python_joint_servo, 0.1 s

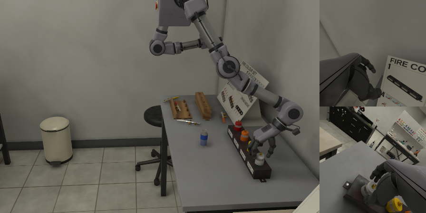R joints 24 23 39 12 -101 163, 327 -536 90, 0 0 -100, -100 2 0, 44, tips 15 17 124, 23 76 125, 5 76 125, -11 40 66, -27 38 59. L joints -23 1 124 -14 -58 63, 388 300 253, 36 -30 -88, -64 -77 0, 28, tips 15 -17 125, 23 -76 126, 5 -43 74, -11 -40 66, -27 -38 59. Torso joints 718. Base. Camera -201 -1620 826, 8 91 -42, 100 -8 1
right.servo_j([0.415, 0.409, 0.679, 0.210, -1.771, 2.838])
right.gripper.move(0.044)
right.move_thumb(0.015, 0.017, 0.124)
right.move_index(0.023, 0.076, 0.125)
right.move_middle(0.005, 0.076, 0.125)
right.move_ring(-0.011, 0.040, 0.066)
right.move_little(-0.027, 0.038, 0.059)
left.servo_j([-0.399, 0.023, 2.165, -0.250, -1.020, 1.104])
left.gripper.move(0.028)
left.move_thumb(0.015, -0.017, 0.125)
left.move_index(0.023, -0.076, 0.126)
left.move_middle(0.005, -0.043, 0.074)
left.move_ring(-0.011, -0.040, 0.066)
left.move_little(-0.027, -0.038, 0.059)
torso.move(0.718)
base.move(0.000, 0.000, 0.000)

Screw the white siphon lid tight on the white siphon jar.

right.servo_j([0.315, 0.379, 0.834, 0.076, -1.763, 2.649])
right.move_index(0.023, 0.077, 0.125)
left.move_middle(0.005, -0.043, 0.073)
left.move_ring(-0.011, -0.041, 0.066)
